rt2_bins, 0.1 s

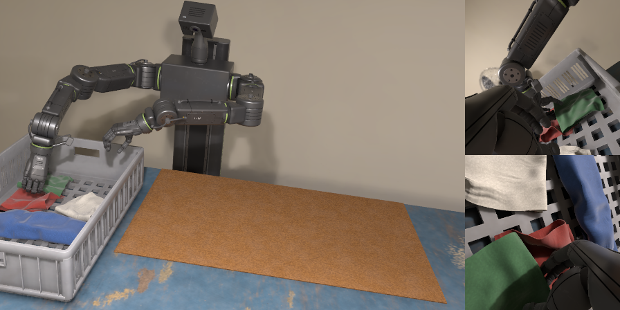R 641 -383 52, -38 -39 -84, 84 24 -49, 32, tips 13 17 105, 18 62 105, 3 61 105, -11 63 103, -24 64 93. L 565 -164 176, 8 -33 -94, -23 91 -34, 20, tips 13 -23 104, 17 -55 105, 3 -56 105, -10 -57 102, -23 -58 92. Base. Camera 1873 297 807, -91 -6 -41, -11 99 10

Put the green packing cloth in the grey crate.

0 128 128 128 128 125 128 144 128 128 128 128 128 128 128 128 128 128 128 128 128 128 128 128 128 128 128 128 128 192 128 128 128 128 128 128 128 128 128 128 128 128 128 128 128 128 128 128
